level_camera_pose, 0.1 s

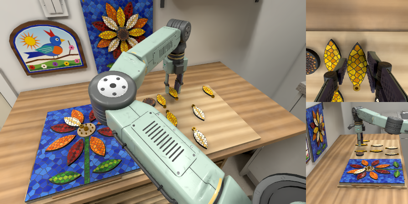R 89 421 588, 0 100 1, 95 0 30, 36. Base. Camera 485, 0 65 76, 100 -1 0
R522605397500600501595500530036 B500500500

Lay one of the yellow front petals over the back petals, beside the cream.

R513599393500600500595500530030
